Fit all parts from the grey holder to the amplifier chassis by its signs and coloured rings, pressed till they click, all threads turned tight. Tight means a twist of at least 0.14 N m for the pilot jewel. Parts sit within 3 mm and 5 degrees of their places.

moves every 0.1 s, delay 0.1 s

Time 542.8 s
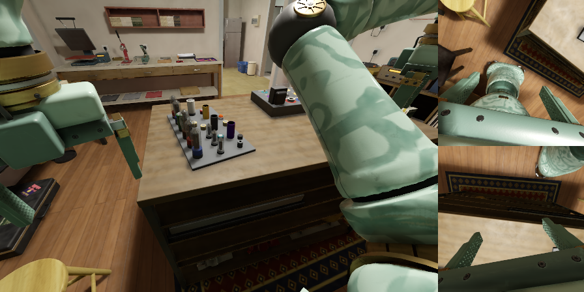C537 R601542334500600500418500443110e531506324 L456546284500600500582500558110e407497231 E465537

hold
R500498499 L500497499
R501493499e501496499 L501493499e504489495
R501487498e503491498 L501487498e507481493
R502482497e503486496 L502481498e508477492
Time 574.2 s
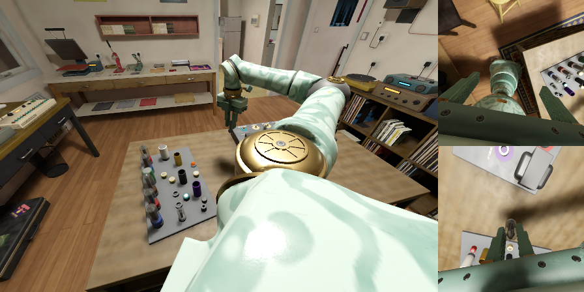C539 R518590397499600499579500438020e568541349 L413547255499600501531500595110e421495186 E428539

R537507538501499499500e501496499
R536512537501498499500e498499502
R531521533e496502504
R525528528e496506503
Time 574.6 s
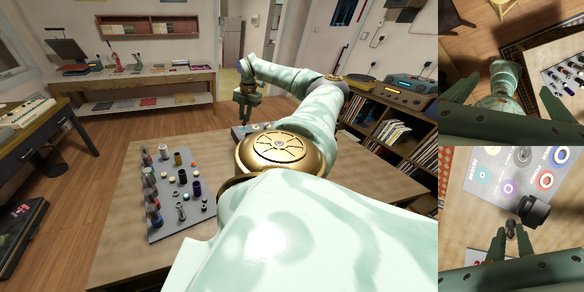C539 R532593411499600499580500440020e567541350 L413547255499600501531500595110e421495186 E428539

R516528519e498508502
R507525510e501506500
R502517505e504504497
R500508503e506502495
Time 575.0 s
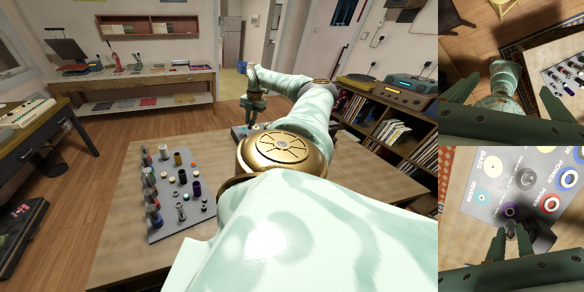C539 R539604418500600500580500440020e563544353 L413547255499600501531500595110e421495186 E428539

R500504502
hold
hold
hold
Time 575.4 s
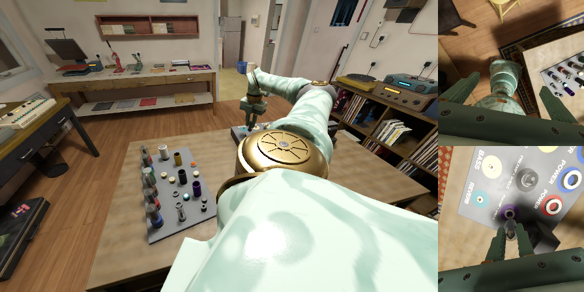C539 R540606418500600500580500440020e563545353 L413547255499600500531500595110e421495186 E428539

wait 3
R499502503
hold
hold
R500501502
R500502502
R501509505
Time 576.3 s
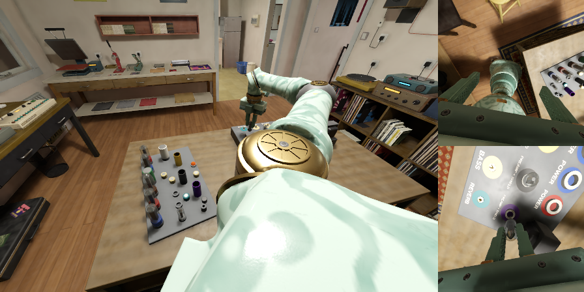C539 R540606418500600500580500440020e563545353 L413547255499600500531500595110e421495186 E428539

R502516507
R502517506
R501515503
R500511502
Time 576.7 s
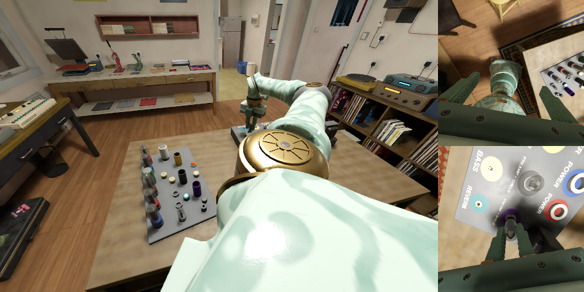C539 R541612420500600500580500440020e561547354 L413547255499600500531500595110e421495186 E428539

R499507502
R499506502
R499506502
hold
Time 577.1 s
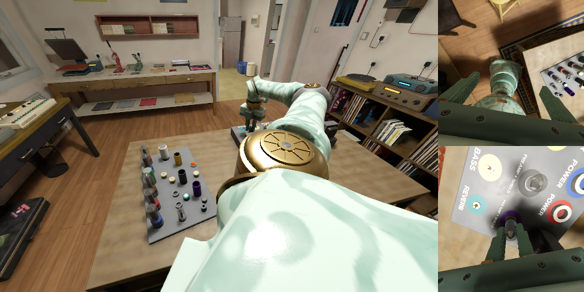C539 R540615420500600500580500440020e561548354 L413547255499600500531500595110e421495186 E428539

hold
hold
R500506502
R500510502
R499511503
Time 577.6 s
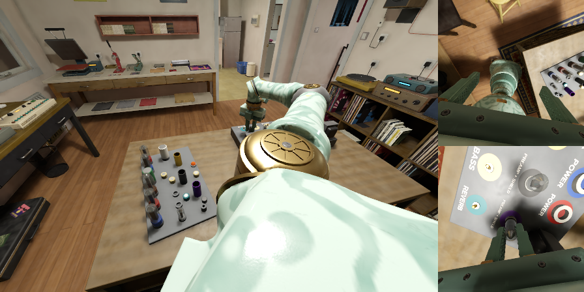C539 R541616420500600500580501440020e561548354 L413547255499600501531500595110e421495186 E428539

R500513502
R500514502
hold
hold
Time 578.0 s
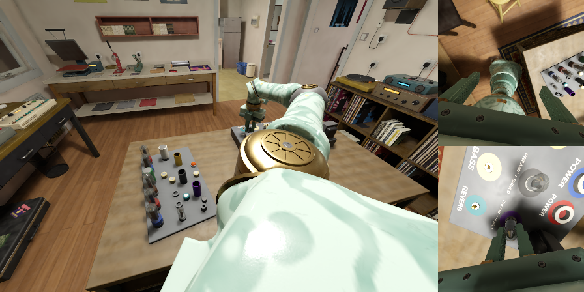C539 R540616421499600501580501440020e560548355 L413547255499600501531500595110e421495187 E428539

R500509502
R500505502
R500502502
R500500502e507501496
hold
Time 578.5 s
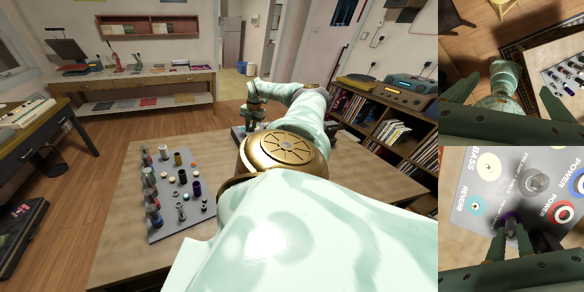C539 R541615420499600500580501440020e561548354 L413547255499600500531500595110e421495186 E428539

hold
R499500502500500499513
hold
hold
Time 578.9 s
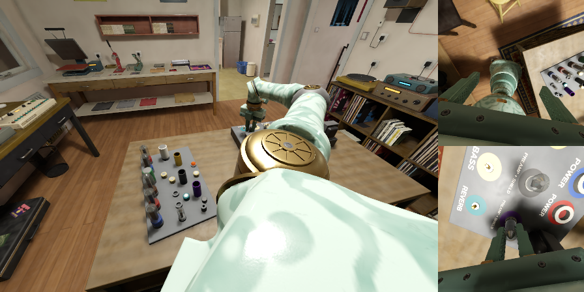C539 R540615420499600500580501440033e561548354 L413547255499600500531500595110e421495186 E428539

hold
R500500502
R500491502
R498479501
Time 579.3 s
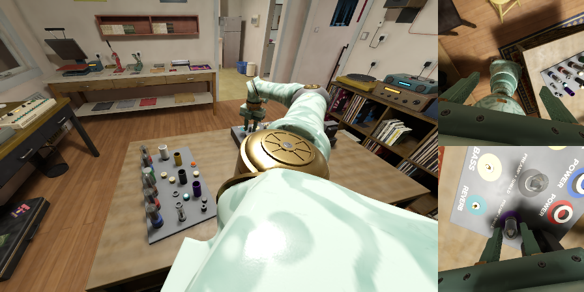C539 R541614420500600500580500440033e561547354 L413547255499600500531500595110e421495186 E428539

R494468498
R489462493
R479473484499500500500e514492489
R469488476e514499489
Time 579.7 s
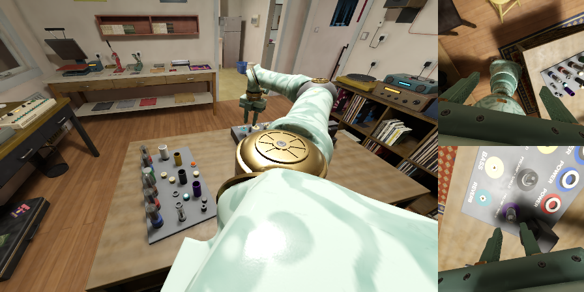C539 R537599417500600501580500440033e564543352 L413547255499600500531500595110e421495186 E428539

R462497471499501500500e510501493
R458502468e507502495
R457504466499501501500e505504496
R457505466499502501511e500504500
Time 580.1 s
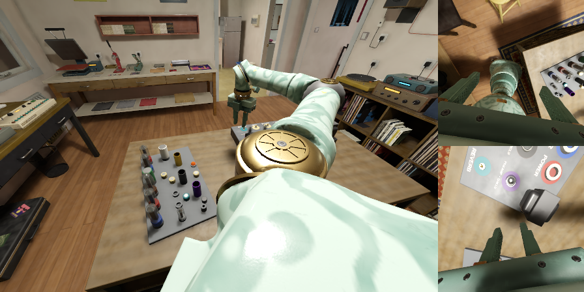C539 R520598403500600500579500439033e566544351 L413547255499600500531500595110e421495186 E428539

R457504466e496504503
R457504466499501500500e493504505
R457505465499502500500
R456505465
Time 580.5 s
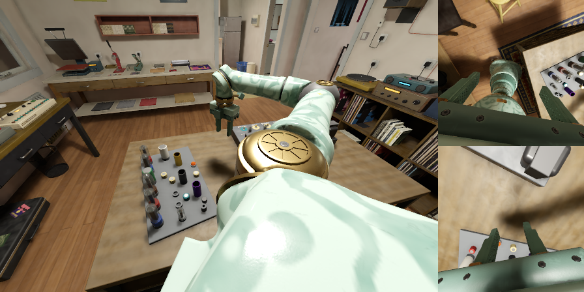C539 R502598388500600500578500437044e562545354 L413546255499600500531500595110e421495186 E428539

R456505466499501501500
R457507466499501501500
R458509466500502500500
R458511466
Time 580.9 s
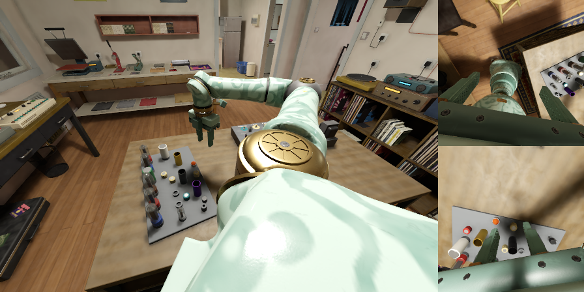C539 R483600372500600500576500435044e551545360 L413546255499600500531500595110e422495186 E428539

R460514468499501501500
R464518472
R475521481
R485521490
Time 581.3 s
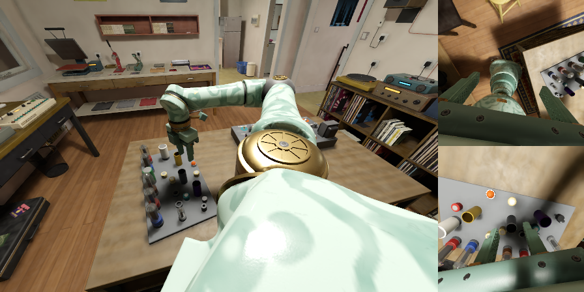C539 R468605360500600500575500434044e540545364 L413546255499600500531500595110e422495186 E428539

R493516496
R498508500
hold
hold
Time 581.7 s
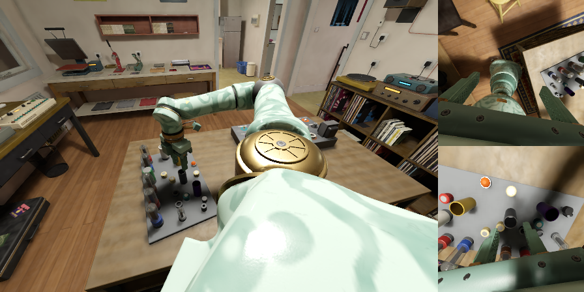C539 R465611357499600500575501434044e535546365 L413546255499600500531500595110e422495186 E428539

hold
R498510502
R497520502
R498526502
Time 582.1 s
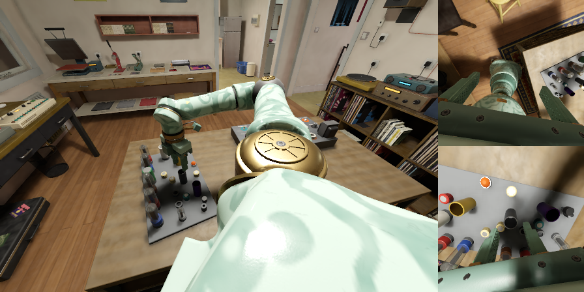C539 R464614357499600500575500434044e534546365 L413546255499600501531500595110e422495186 E428539

R499527501
R499524501
R499520502e494500502
R499513502e496498501
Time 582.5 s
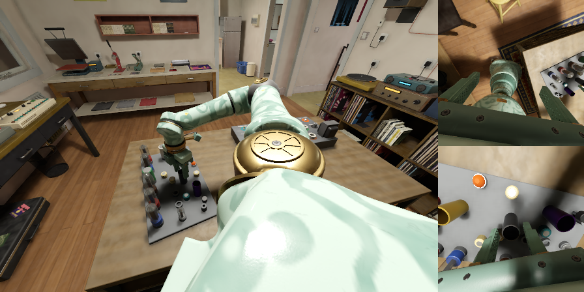C539 R464624357500600500575500434044e532547365 L413546255499600501531500595110e422495186 E428539

hold
R500502501
hold
R499501501500500500460
